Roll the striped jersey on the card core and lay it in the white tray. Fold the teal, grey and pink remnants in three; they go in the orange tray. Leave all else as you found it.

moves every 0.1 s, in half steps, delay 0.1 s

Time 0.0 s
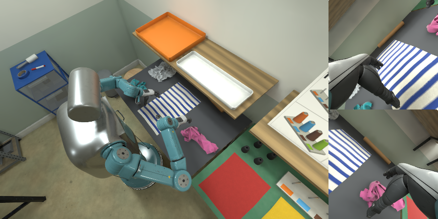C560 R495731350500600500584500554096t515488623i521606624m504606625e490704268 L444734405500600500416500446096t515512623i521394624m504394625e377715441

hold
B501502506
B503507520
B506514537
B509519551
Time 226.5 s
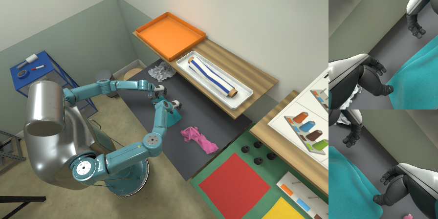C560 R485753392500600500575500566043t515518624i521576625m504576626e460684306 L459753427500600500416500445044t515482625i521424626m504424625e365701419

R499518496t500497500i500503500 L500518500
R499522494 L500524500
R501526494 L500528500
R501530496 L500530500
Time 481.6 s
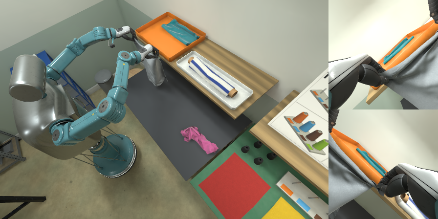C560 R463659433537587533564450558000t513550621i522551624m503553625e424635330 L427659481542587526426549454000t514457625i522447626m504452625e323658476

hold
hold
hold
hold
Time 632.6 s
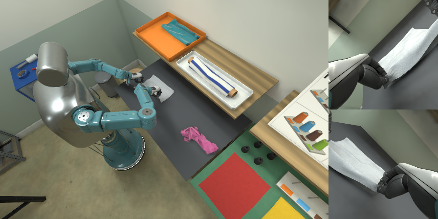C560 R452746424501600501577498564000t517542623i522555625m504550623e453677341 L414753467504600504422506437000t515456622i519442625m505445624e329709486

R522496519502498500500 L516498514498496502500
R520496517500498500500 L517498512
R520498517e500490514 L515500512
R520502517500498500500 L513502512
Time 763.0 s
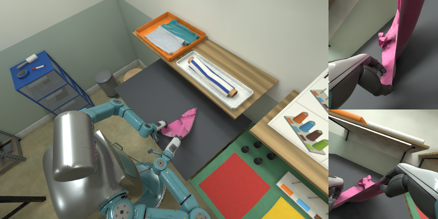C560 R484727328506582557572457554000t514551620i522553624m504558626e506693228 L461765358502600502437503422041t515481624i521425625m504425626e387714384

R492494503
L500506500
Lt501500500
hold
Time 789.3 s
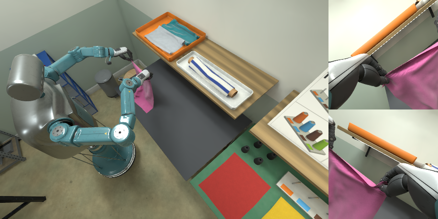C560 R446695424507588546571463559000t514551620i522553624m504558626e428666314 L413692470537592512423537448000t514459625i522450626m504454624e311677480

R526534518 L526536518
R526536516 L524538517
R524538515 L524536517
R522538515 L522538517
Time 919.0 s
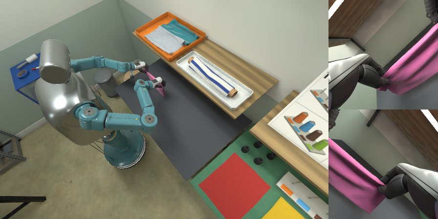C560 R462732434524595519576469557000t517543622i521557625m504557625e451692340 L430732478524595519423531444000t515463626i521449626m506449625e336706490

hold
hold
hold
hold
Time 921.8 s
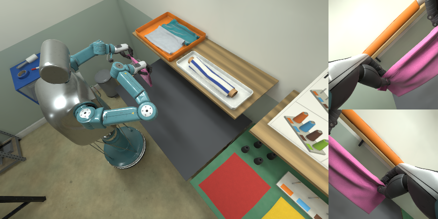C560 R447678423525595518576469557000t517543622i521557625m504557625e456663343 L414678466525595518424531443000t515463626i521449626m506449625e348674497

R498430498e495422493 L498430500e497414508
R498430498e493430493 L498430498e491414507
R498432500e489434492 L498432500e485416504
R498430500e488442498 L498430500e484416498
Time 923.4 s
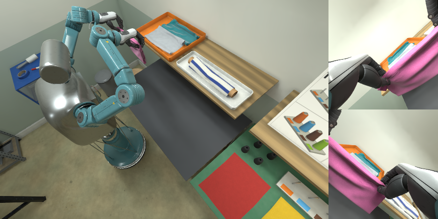C560 R447630424528594520575466556000t517543622i521557625m504557625e446626342 L415631467527594520425534444000t515463626i521449626m506449625e337624491

hold
hold
hold
hold
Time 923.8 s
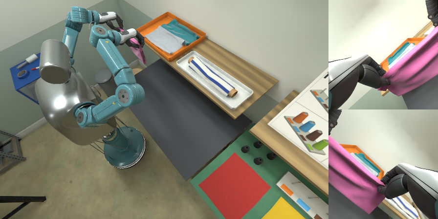C560 R447630424528594520575465556000t517543622i521557625m504557625e446626342 L415631467527594520425534444000t515463626i521449626m506449625e337624491

hold
B504500500
B515500500
B530500500
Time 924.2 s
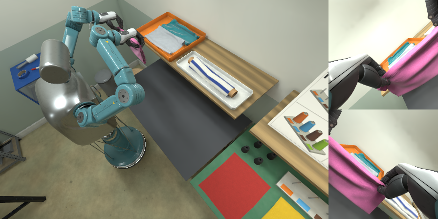C560 R448630425528594521575465556000t517543622i521557625m504557625e448626343 L417630468528594521425535444000t515463626i521449626m506449625e339624493

B541500500
B543500500
B534500500
B517500500
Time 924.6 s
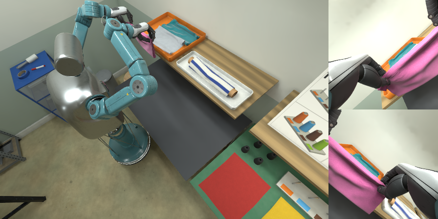C560 R464631436528594520575466556000t517543622i521557625m504557625e462626354 L432631480527594520425534444000t515463626i521449626m506449625e353625503

hold
hold
hold
hold
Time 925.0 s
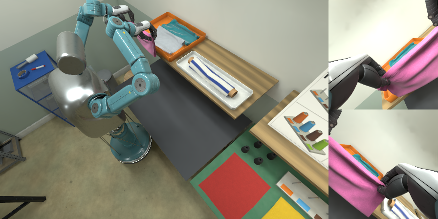C560 R463630436528594520575465556000t517543622i521557625m504557625e463626354 L431630479528594520425534444000t515463626i521449626m506449625e353624504

hold
hold
hold
hold
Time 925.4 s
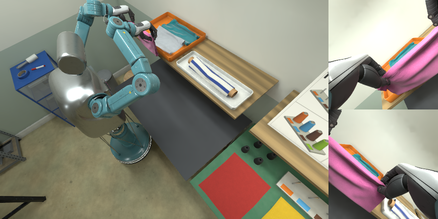C560 R463630436528594520575465556000t517543622i521557625m504557625e463626354 L432630479528594520425534444000t515463626i521449626m506449625e353624504

hold
hold
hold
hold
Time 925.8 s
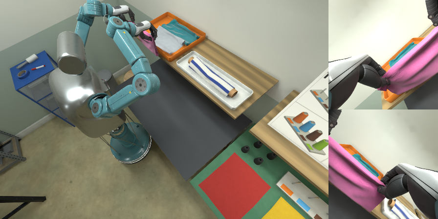C560 R464630436528594520575465556000t517543622i521557625m504557625e463626354 L432631479527594520425534444000t515463626i521449626m506449625e354624504

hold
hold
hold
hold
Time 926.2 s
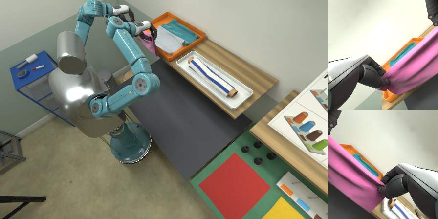C560 R464630436528594520575465556000t517543622i521557625m504557625e463626354 L432631479527594520425534444000t515463626i521449626m506449625e354624504

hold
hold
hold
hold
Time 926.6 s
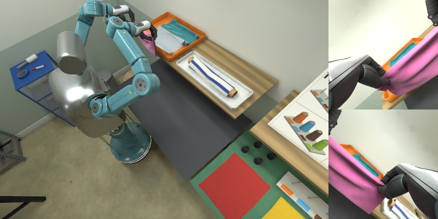C560 R464630436528594520575465556000t517543622i521557625m504557625e463626354 L432631479527594520425534444000t515463626i521449626m506449625e354624504

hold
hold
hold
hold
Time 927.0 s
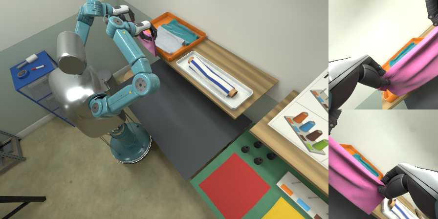C560 R464630436528594520575465556000t517543622i521557625m504557625e463626354 L432631479527594520425534444000t515463626i521449626m506449625e354624504

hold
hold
R505500505 L505500505
R511500508 L511500510
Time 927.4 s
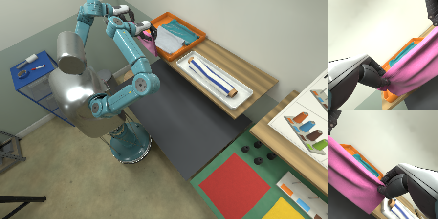C560 R464630436528594520575465556000t517543622i521557625m504557625e463626354 L432630480528594520425534444000t515463626i521449626m506449625e354625504

R517502512500500502500 L517502512500500502500
R520502517 L520502517
R524502519498500502500 L522502519498500502500
R524502519498500502500 L523504521498500502500
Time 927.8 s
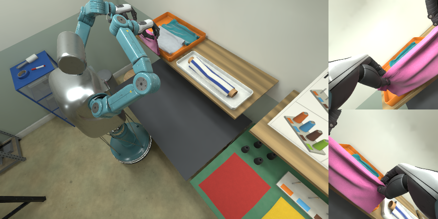C560 R468631440527594520576467556000t517543622i521557625m504557625e463627357 L436631483526594520424533443000t515463626i521449626m506449625e355626504

R524504519 L523504521
R524506519500500502500 L522504519500500502500
R522508517499500504500 L520506519498500502500
R518510517 L518510517498500502500
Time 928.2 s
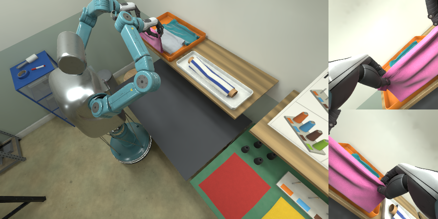C560 R473632444525595519576469557000t517543622i521557625m504557625e463628360 L440632487525595518424531443000t515463626i521449626m506449625e357627504

R516516516498500502500 L516518516498500502500
R516522516498500502500 L516522514497500504500
R516526514498500502500 L516526514
R516526514497500504500 L516526514500502502500
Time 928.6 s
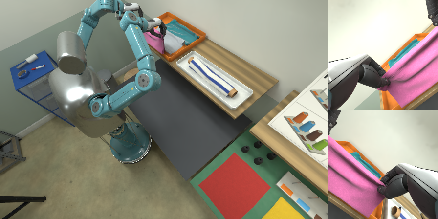C560 R476636447523596517577471557000t517543622i521557625m504557625e464631362 L444636490523596517423528443000t515463626i521449626m506449625e359630504

R518524515 L518524517497500504500
R520520517497500504500 L520520517497500504500
R522518515 L522518515497500504500
R520518515497500504500 L520518517497500504500
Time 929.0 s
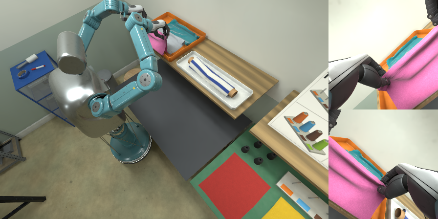C560 R480641450521597515577474558000t517543622i521557625m504557625e465633364 L448641494520597515422525442000t515463626i521449626m506448625e361632504

R520518515497500504500 L520518517
R522518517497500504500e498502512 L522518515498500502500e508504497
R522518517497500504500 L522518515497500504500
R522518515497500504500 L522516515497500504500
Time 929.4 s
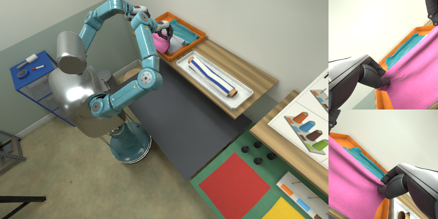C560 R484645454518598513578478558000t517543622i521557625m504557625e465634367 L452645497518597513422522442000t515463626i521449626m506448625e363634504

R522520515497500504500 L520520515496500503500
R522520515497500504500 L520520515496500503500
R520520515497500504500 L520520515497500504500
R520520515497500504500 L520518515497500504500
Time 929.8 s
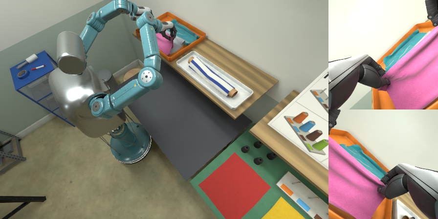C560 R489649457515598511579482559000t517543622i521557625m504557625e465636370 L456649500515598511421518441000t515463626i521449626m506448625e366636502

R520518515497500504500 L522518515497500504500
R520518515497500504500 L522520515497500506500
R520520513497500504500 L520522515497500506500
R520520513497502504500 L518522515497500504500
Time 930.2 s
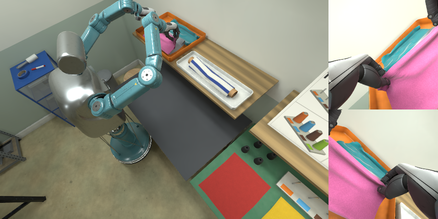C560 R493653460512599509579486559000t517543622i521557625m504557625e464638374 L461653504511599508421514441000t515463626i521449626m506448625e370638500

R518516513497500504500 L517520512498500502500
R515514512497500504500 L515518512498500502500
R511512510 L513514510497500504500
R509510507498500502500 L509510505
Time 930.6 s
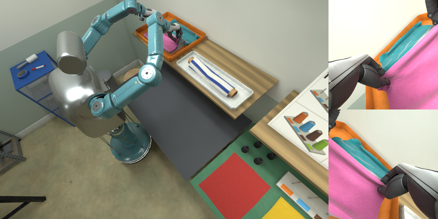C560 R496656463509599507580489559000t517543622i521557625m504557625e463639378 L464657506509599506420511441000t515463626i521449626m506448625e373639499

L506504503
hold
hold
hold
hold
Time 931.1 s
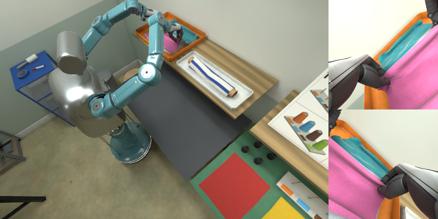C560 R497657463509599506580489559000t517543622i521557625m504557625e463639378 L465658506508599506420510441000t515463626i521449626m506448625e374640498

hold
hold
R500498498 L498498500
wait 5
R502502502 L502502500
R504502503498500502500 L504504503498500502500
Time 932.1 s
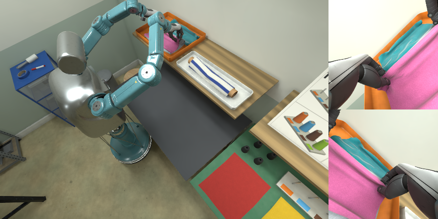C560 R497657463509599506580489559000t517543622i521557625m504557625e463639378 L464658506508599506420510441000t515463626i521449626m506448625e373640498

R505504505497500504500 L505504505497500504500
R505502507497500506500 L507504505497500506500
R507504505497500506500 L507504505497500506500
R507504505495500505500 L507506505495500505500
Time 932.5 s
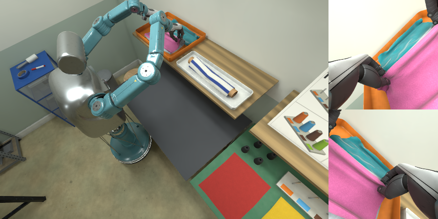C560 R498657464505600504580494559000t517543622i521557625m504557625e461639381 L466659507505600504420506440000t515463626i521449626m506448625e376639496

R505504505 L505504505
R503500504498500502500 L506504503498500502500
R502500502
hold
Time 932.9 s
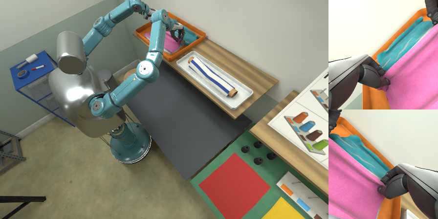C560 R499658465503600502580496560000t517543622i521557625m504557625e460639384 L467659508503600502420504440000t515463626i521449626m506448625e378639494

hold
L500500502
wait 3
R504498501502500498500t502520491i499483493m500492497 L500500500502500498500t504464483i497521489m499508495
R506498503504500497500t500509496i499490496m500497498 L502498502504502497500t502478490i499509495m499502497
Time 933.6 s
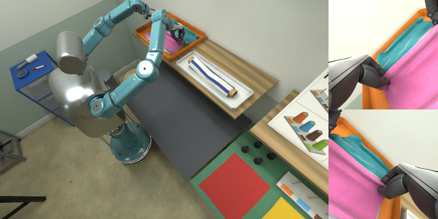C560 R499658465504600503580496560000t517543622i521557625m504557625e460639384 L467659508504600503420504440000t515463626i522449626m506448625e378639494

R508498503505500495500t499494501i500501499m500504500 L502498502505502495500t500497497i500494500m498493500
R506496503505500493500t498487502i500507500m500507500 L502500502505500493500t500507499i499486500m499490500
R505496505505500493500t498485502i500508500m500508500 L502500500505500493500t500509500i499488499m499490501
R505498505505500495500t499489502m500505501 L502500502505500495500t500510501
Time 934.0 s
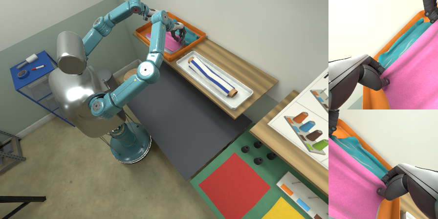C560 R501657466508599506580490559015t515533624i521562625m504563625e461639382 L467659509508599506420511441013t515466624i521438625m504439625e376640496

R506498503505502495500t500496500i500502500 L502500502505500495500t500504501i500498500m500498501
R504498501505502495500t500498500i500502500m500502500 L502500500503500494500t500503500i500498500m500498500
R504496503505500493500t500493500i500507501m500507500 L502498500503500494500t500507500i500494501m500493500
R504496503505500493500t500492500i500508500m500508500 L502498502505500493500t500509500i500491500m500491500
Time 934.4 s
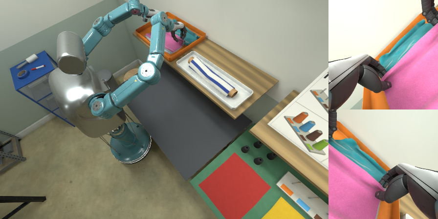C560 R502656466512599510580484558025t515527624i521567625m504567625e462640381 L468659509512599509420515441024t515472624i521434625m504434625e374641498

R504498503503500492500 L502498502505500493500i500493500
R502498502503500494500i500503500 L502498502505500495500
R502498500505500495500 L502496500505500495500e491494505
R502498500505500495500e504498486 L502496502505500493500
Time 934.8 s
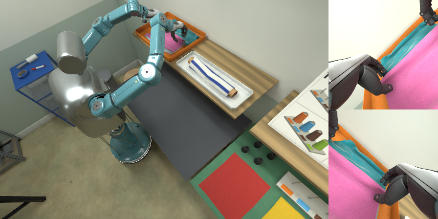C560 R502656467517598513579479558037t515521624i521573625m504573626e463641379 L469658510517598513421521442037t515479625i521427625m504427626e373641500

R502498500505500495500 L502496502505500493500
R500496502505500493500 L502498502503500494500
R502498502505500493500 L504498503503500494500
R504498503505500495500t500497500i500502500m500502500 L506498503505500493500t500502500i500498500m500498500
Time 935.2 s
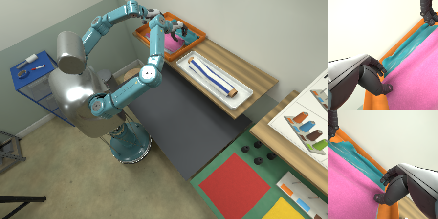C560 R503655467522596516578473557037t515521624i521573626m504573626e464641377 L469657510522596516422527443038t515480625i521427625m504427626e371641501

R504498503505500495500i500503500m500503500 L506498503505500493500t500503500i500497500m500497500
R504496503505500493500 L506498503505500495500
R507496505505500493500 L507498505505500495500
R511496508503500494500 L509496507505500495500
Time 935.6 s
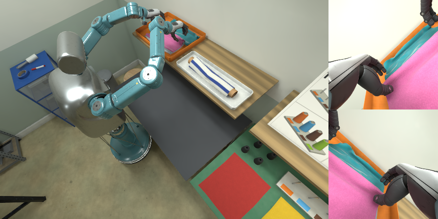C560 R504654468526594520576467556043t515518624i521576626m504576626e465641376 L471657511526595520424533444043t515482625i521424625m504424626e371642502

R513496510503500494500 L511496510505500493500
R513494510505500495500 L513496510505500493500
hold
L504500501
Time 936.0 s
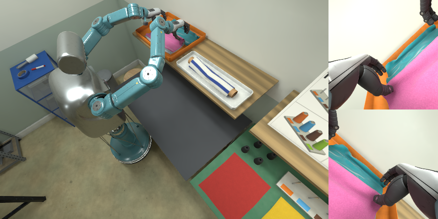C560 R507653470529593522575463555043t515518624i521576626m504576626e464642377 L473656513530593523425537445043t515482625i521424625m504424626e371643502

hold
hold
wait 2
R502494502500500498500t500499500i500501500m500501500 L502492502t500501500i500499500m500499500
R504488503 L504482503
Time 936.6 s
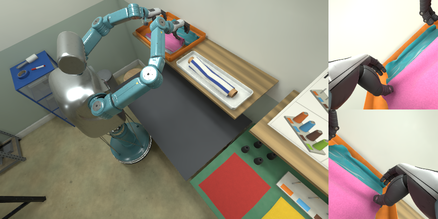C560 R507653470530593522575463555043t515518624i521576626m504576626e464642377 L473656513530593523425537445044t515482625i521424625m504424626e371643501

R503478504 L504472503
R504472503500498500500t501497500i500502500m500502500 L504468503t500502500i500498500m500498500
R504468503i500502500m500502500 L502464502t500503500i500498500m500497500
R502468500 L500462500498500500500i500498500
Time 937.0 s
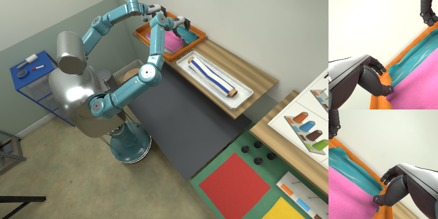C560 R508648471530593523574463555048t515515624i521578626m504578626e462639379 L474649514530593522425537445047t515484625i521422625m504422626e373640499

R496468497t500499500 L498462500
R493468493 L494464497
R489468488498500502500 L487464494500500502500
R484468484 L481464491
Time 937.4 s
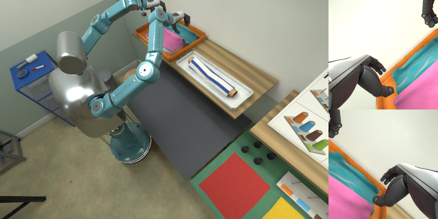C560 R506641469529593522575463556049t515515624i521579626m504579626e461636380 L472641513529593522425536445050t515486625i521421625m504420626e373636496

R479468479 L475466489498500502500
R475470474498500502500e499480478 L472468486
R473474474e499480476 L470472486500500502500
R471478476e501484476 L470476486500500502500
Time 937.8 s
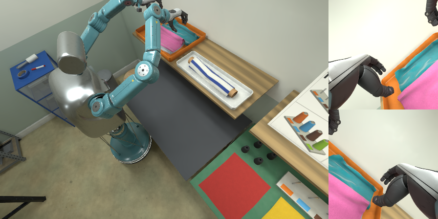C560 R501635464529594521575465556049t515515624i521579626m504579626e461632376 L467635510528594521425535445050t515486625i521421625m504420626e370632497

R477484479 L474482486
R484488484500500502500 L481488489498500502500
R491494491 L491494495
hold
